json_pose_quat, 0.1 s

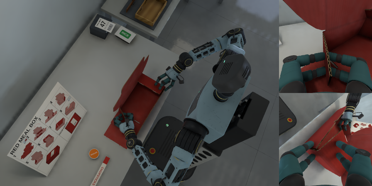R 310 -95 87, 21 75 -62, 46 49 74, 53, tips 19 -36 128, 19 33 128, -19 36 130, -19 -35 126. L 429 161 25, 73 -59 -34, -63 -78 -1, 0, tips 19 7 105, 19 -7 104, -19 -5 103, -19 8 104. Base. Camera 229 621 1594, 10 -37 -92, -85 -51 11
{"right": {"position": [0.310, -0.095, 0.087], "rotation": [0.011, -0.261, -0.863, -0.433], "gripper": 0.053, "thumb": [0.019, -0.036, 0.128], "index": [0.019, 0.033, 0.128], "middle": [-0.019, 0.036, 0.130], "ring": [-0.019, -0.035, 0.126]}, "left": {"position": [0.429, 0.161, 0.025], "rotation": [0.189, 0.769, -0.275, 0.545], "gripper": 0.000, "thumb": [0.019, 0.007, 0.105], "index": [0.019, -0.007, 0.104], "middle": [-0.019, -0.005, 0.103], "ring": [-0.019, 0.008, 0.104]}, "base": [0.000, 0.000, 0.000]}

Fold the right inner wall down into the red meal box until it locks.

{"right": {"position": [0.312, -0.093, 0.085], "rotation": [0.013, -0.262, -0.862, -0.433], "middle": [-0.019, 0.034, 0.131], "ring": [-0.019, -0.033, 0.126]}, "left": {"position": [0.429, 0.161, 0.015], "rotation": [0.187, 0.768, -0.278, 0.547], "thumb": [0.019, 0.003, 0.102], "index": [0.019, 0.003, 0.097], "middle": [-0.019, 0.003, 0.097], "ring": [-0.019, -0.002, 0.097]}}
